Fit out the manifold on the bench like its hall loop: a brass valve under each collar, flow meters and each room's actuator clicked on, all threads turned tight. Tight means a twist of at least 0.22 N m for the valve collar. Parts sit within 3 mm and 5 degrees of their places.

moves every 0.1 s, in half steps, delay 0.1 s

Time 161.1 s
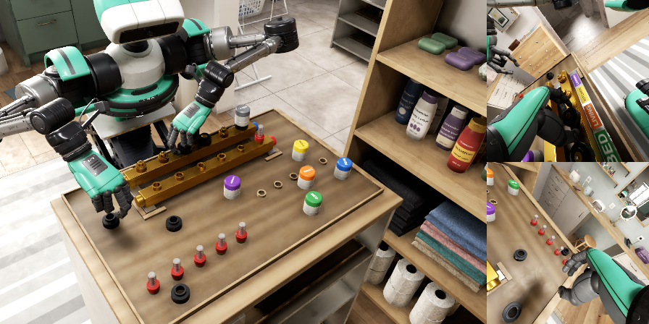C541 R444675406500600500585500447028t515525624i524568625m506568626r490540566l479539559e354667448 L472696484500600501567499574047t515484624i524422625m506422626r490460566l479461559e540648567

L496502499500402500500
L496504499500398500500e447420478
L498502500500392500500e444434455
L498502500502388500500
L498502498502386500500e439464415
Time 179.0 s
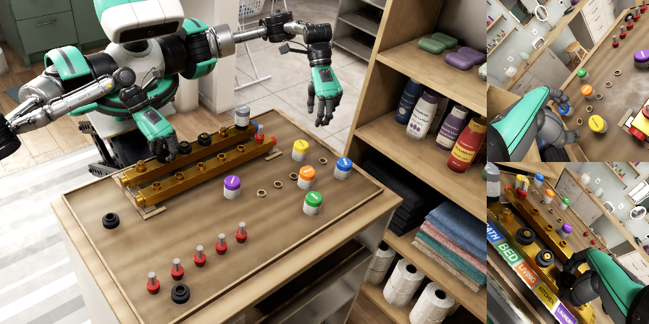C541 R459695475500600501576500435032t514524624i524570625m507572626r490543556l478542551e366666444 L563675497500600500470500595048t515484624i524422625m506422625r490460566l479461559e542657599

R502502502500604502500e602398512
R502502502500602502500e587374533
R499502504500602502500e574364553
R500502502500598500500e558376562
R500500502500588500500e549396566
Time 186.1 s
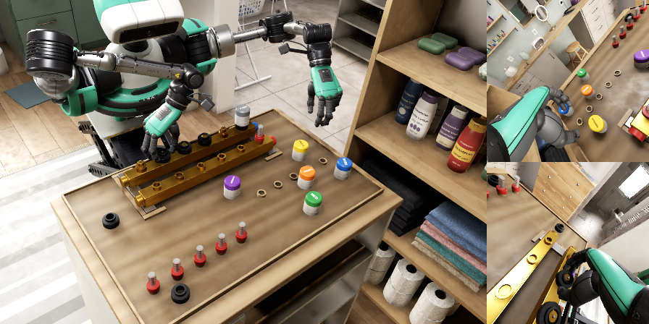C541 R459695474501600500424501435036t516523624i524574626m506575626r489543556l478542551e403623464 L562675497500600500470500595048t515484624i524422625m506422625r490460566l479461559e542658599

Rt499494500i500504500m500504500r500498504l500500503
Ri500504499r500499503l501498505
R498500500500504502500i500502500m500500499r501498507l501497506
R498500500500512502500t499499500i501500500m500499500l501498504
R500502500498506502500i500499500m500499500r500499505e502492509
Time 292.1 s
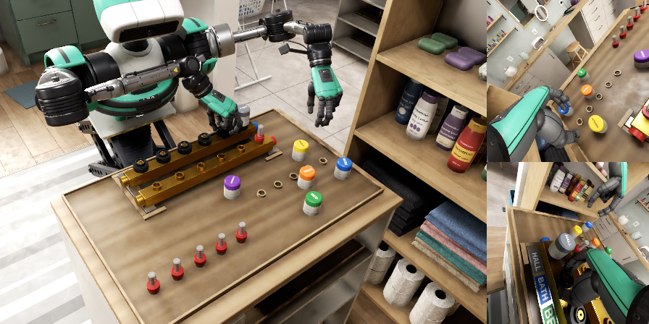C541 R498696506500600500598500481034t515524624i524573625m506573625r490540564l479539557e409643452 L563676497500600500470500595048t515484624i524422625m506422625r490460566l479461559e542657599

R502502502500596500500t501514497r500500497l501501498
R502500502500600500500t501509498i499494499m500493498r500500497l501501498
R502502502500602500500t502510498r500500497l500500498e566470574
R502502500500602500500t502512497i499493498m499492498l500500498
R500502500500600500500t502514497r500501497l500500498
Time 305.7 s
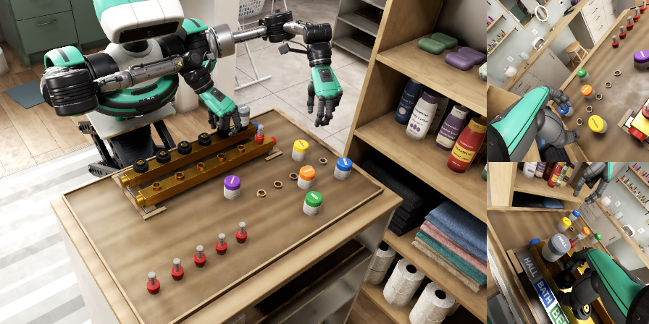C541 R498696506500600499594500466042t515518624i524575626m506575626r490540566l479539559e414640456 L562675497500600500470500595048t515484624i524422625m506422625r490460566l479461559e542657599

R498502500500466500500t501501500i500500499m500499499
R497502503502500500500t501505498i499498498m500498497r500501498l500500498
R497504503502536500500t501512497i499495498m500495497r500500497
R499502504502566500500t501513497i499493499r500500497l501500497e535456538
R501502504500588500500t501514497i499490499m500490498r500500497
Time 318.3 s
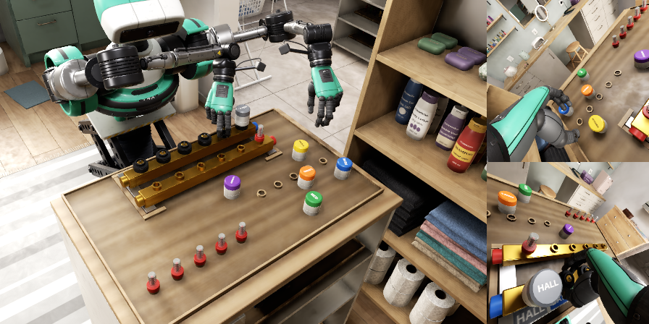C541 R499696506501600500491500400030t508526623i526569625m506573625r490542556l478542551e436636478 L563676497500600500470500595048t515484624i524422625m506422625r490460566l479461559e542657599

Rt500498500i499501500m500502500
Rt500498500i499501500m500502500
R498502500t500497500i499503500m500504500
Rt503491501i498507500m500506500r500500503l500499504
Rt506492501i498508500m500504500r500499504l500499503
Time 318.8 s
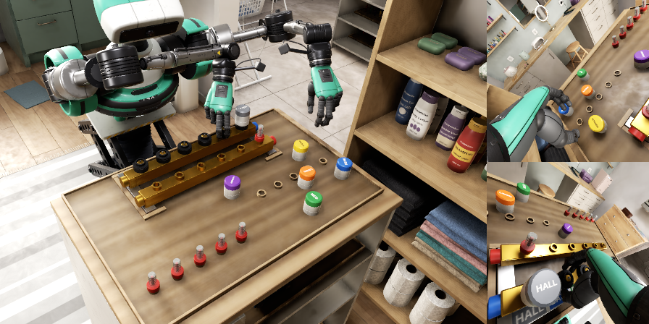C541 R499696506500600500490500401038t507522623i526574625m506578626r491541556l478541551e436636478 L562675497500600500470500595048t515484624i524422625m506422625r490460566l479461559e542657599

Rt506495501i498504500m500500499r500499507l501498506
Rt504499500i499500500m500497500
Rt502500500r499500504l500500503
R500500500t502502500m500499500r499500503l500500503
R500484500t501502500i500499500m500499500
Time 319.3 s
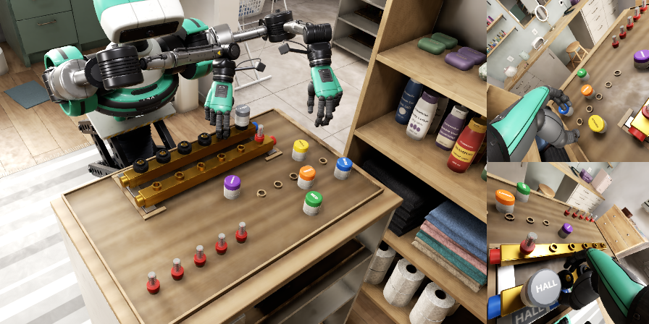C541 R499696506500600500490500401047t514516624i524578625m506578626r490540564l478540558e436636478 L562675497500600500470500595048t515484624i524422625m506422625r490460566l479461559e542657599

R498462500500498500500t502513498i499494499m500494498r501500500l501500500
R497448477500488500500t500501500i500497500m500498500r500500501l501500500
R494448443500476500500i500499500e450468469
R492458412500466500500l500500501e424460455
R490470395500462500500e414470444
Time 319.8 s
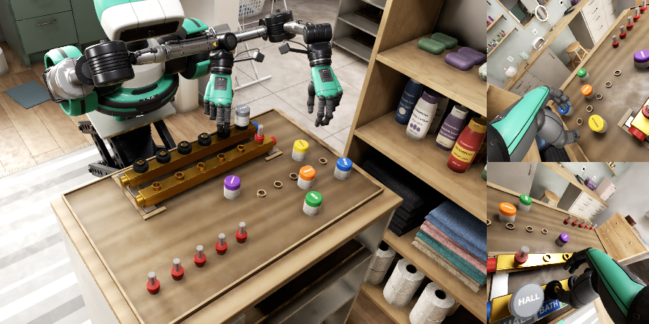C541 R498686499500600500500500400041t515519624i524575625m506575625r490540566l479539559e431632475 L563675498500600500470500595048t515484624i524422625m506422625r490460566l479461559e542657599

R490482387500462500500e417492437
R490490385500462500500e418510433
R490496385500462500500e421520438
R490498385498462500500e423532440
R490500385498462500500e426540445
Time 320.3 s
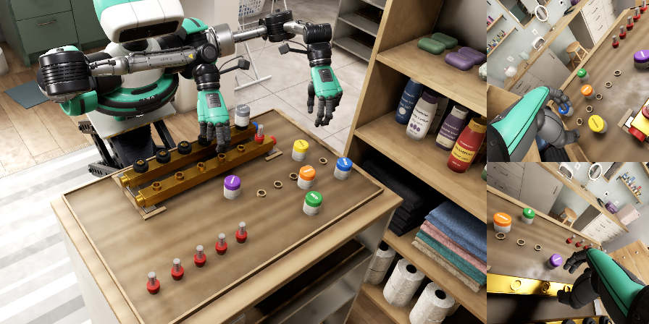C541 R496682471500600501533501406042t515518624i524575625m506576625r490540566l479539560e410631460 L562675497500600500470500595048t515484624i524422625m506422625r490460566l479461559e542657599

R490504387498462500500e430540454
R488506385500462500500
R488506385500462500500
R490508385500460500500
R490510387498460500500
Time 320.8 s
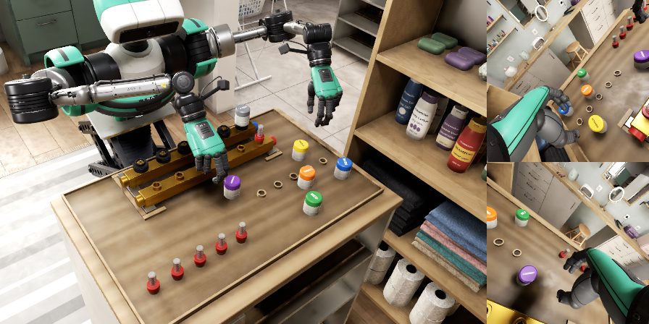C541 R493682442500600501562501422042t515518624i524575625m506576625r490540566l479539560e394642449 L562675497500600500470500595048t515484624i524422625m506422625r490460566l479461559e542657599

R490514387498462500500e467534485
R488516387498462500500e480532488
R489518389498462500500e494530490
R491522398500464500500e508534491
R492522412500470498500e516526493
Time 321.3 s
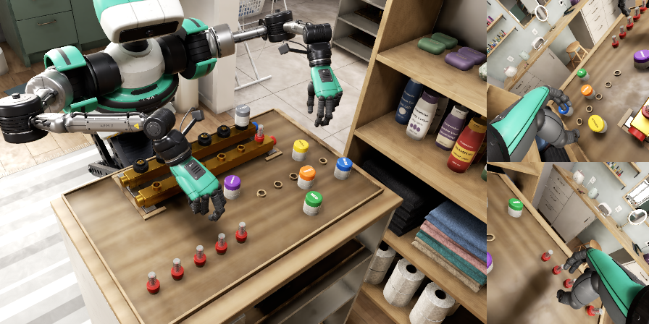C541 R491686414499600500584501447042t515518624i524575625m506576625r490540566l479539560e387652445 L562675497500600500470500595048t515484624i524422625m506422625r490460566l479461559e542657599

R492526431498474498500
R494524452498480500500
R498522471498486500500
R499516487
hold
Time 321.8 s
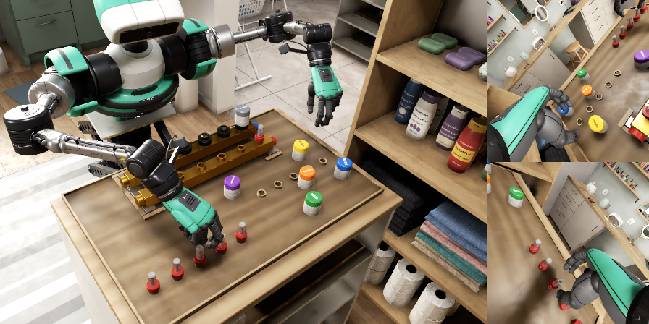C541 R489691400500600501593500463042t515518624i524575625m506576625r490540566l479539560e391658443 L562675497500600500470500595048t515484624i524422625m506422625r490460566l479461559e542657599

hold
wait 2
R500520500
R502540500
R502562500
R502566500t500503500i500498500m500497500
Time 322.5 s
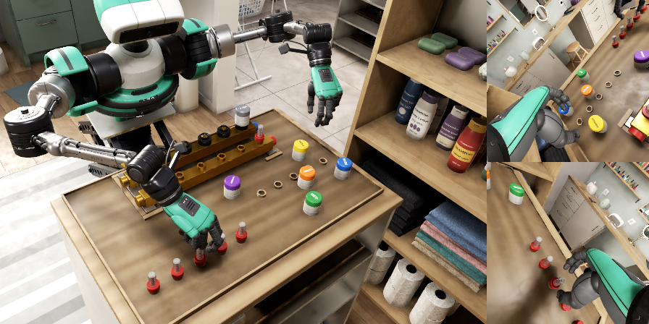C541 R489695400500600500593500463042t515518624i524575625m506576625r490540566l479539560e391660443 L562675497500600500470500595048t515484624i524422625m506422625r490460566l479461559e542657599

R500560500t500509500i500492500m500492500
R500544500500498500500t500512500i500488500m500488500e498506500
R500524500t500508500i500492500m500492500
Rt501511498i499495499m500495498r500500499l500500499
Rt503524491i498490496m500489494r500500497l500500497
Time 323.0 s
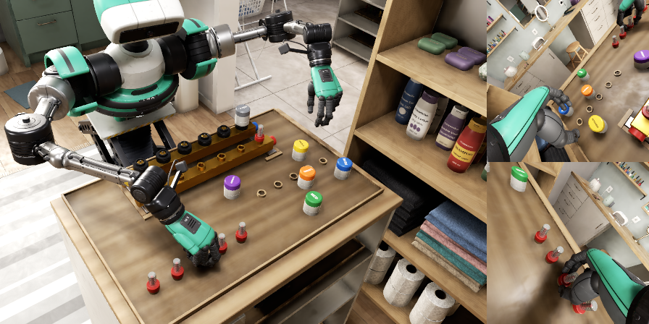C541 R490707400500600500593500463023t515528624i524565625m506566626r490540566l479539560e390664442 L562675497500600500470500595048t515484624i524422625m506422625r490460566l479461559e542657599

Rt505538482i497483493m499482491
Rt505539480i498481493m499480491r500500497l501500497
Rt504533485i498482494m499481492r500500497l501501498
Rt502526489i498485495m500484494l501501498
Rr500500497l500500498
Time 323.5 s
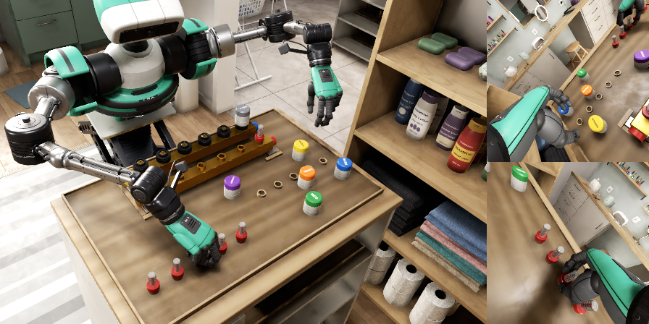C541 R490707400500600500593500463018t516532623i524565625m505566625r490540562l479540556e390664442 L562675497500600500470500595048t515484624i524422625m506422625r490460566l479461559e542657599

Rt502527489l500500498
Rr500501497l500500498
hold
R499490504r500501498l500501498
R498468510
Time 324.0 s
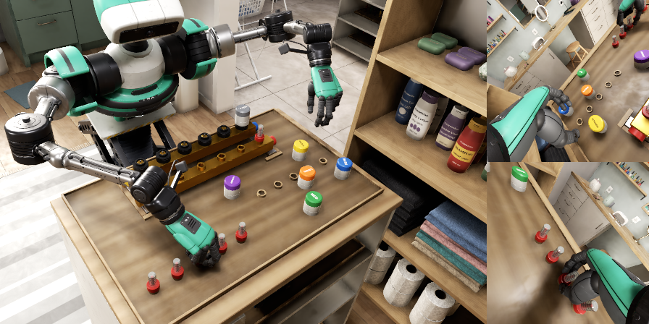C541 R490707400500600500593500463019t516531624i524565625m506566625r490541558l478540553e390664442 L562675497500600500470500595048t515484624i524422625m506422625r490460566l479461559e542657599

R497450532
R494444564t501529488i498484495m500483493r500501499l500501499
R493450590t501527488i498485495m500484493
R491458600t502531486i498484494m500482492r500501499
R492466605t503535483i497482493m499480491r500501499e472468506
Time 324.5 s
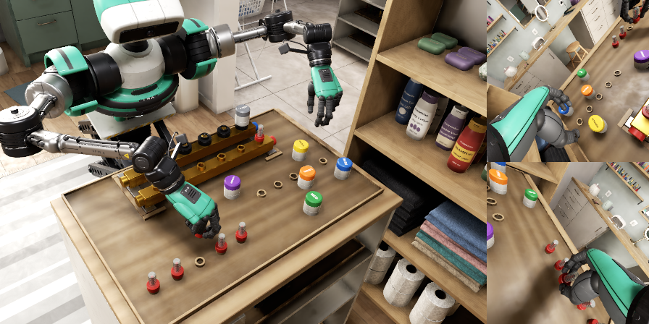C541 R489695413500600500593500463019t515531623i524564625m506566625r490542557l478542551e385659443 L562675497500600500470500595048t515484624i524422625m506422625r490460566l479461559e542657599

R491472607t504539480i496480492m499478490e476470507
R491476609e480468508
R491478607i497480492e488474508
R491482609
R493484609
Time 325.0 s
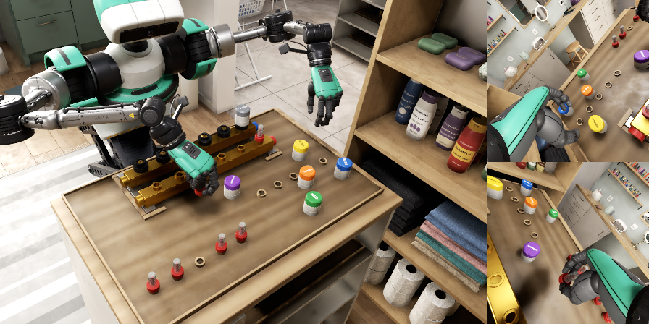C541 R487688440500600500593500463018t515532623i524564625m505565625r490543556l478542551e379653444 L562675497500600500470500595048t515484624i524422625m506422625r490460566l479461559e542657599

R492490605t503537481
R491496598
R492504584t502536482i497481493m500479490e510474508
R494512566e511480506
R497518544
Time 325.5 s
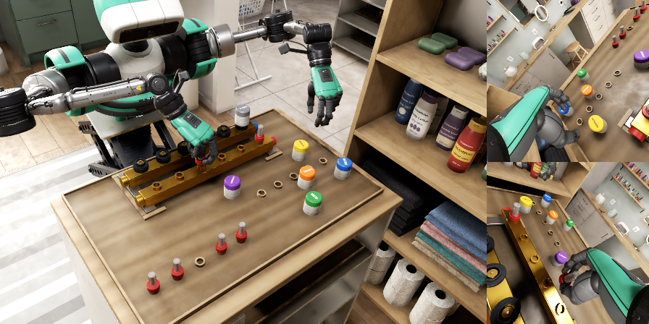C541 R485687464500600500593500463018t515532623i524563625m504566625r490543556l478542551e380649446 L562675497500600500470500595048t515484624i524422625m506422625r490460566l479461559e542657599

R498522526t502529487i497486495m502483492r499501499
R500518510t501523491i498490497m502485494
hold
Rm500486494
hold
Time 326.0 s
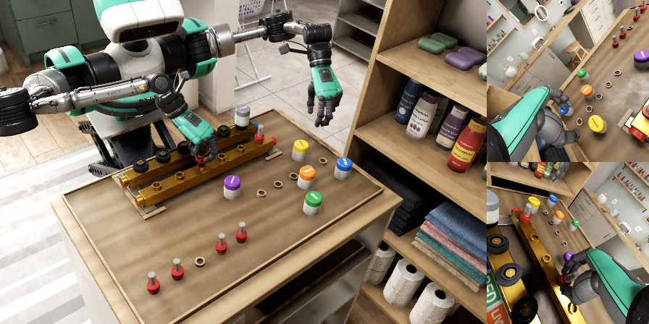C541 R484690469500600500593501463019t514531623i525563625m506566625r489543555l478542551e381648446 L562675497500600500470500595048t515484624i524422625m506422625r490460566l479461559e542657599

hold
Rt503526490i497488496m499484493
hold
Rt503527489m500483492
hold
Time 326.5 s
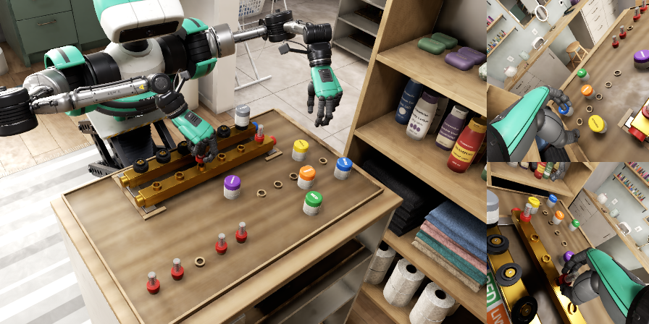C541 R484690469500600500593501463019t513531623i524563625m505566625r489543555l478542551e381648446 L562675497500600500470500595048t515484624i524422625m506422625r490460566l479461559e542657599

R500504500i498487495m500483493
R502508500
R502510500t504527489
R502512502
R500514502
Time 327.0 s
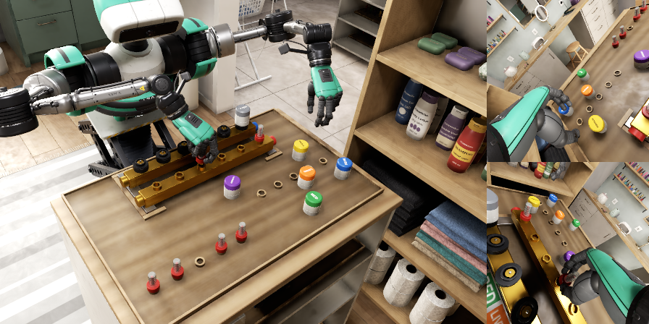C541 R485691469500600500593501463018t514531623i525563624m505566625r489543555l478542551e382648446 L562675497500600500470500595048t515484624i524422625m506422625r490460566l479461559e542657599

R500516502
R500514500
R500510500
hold
hold
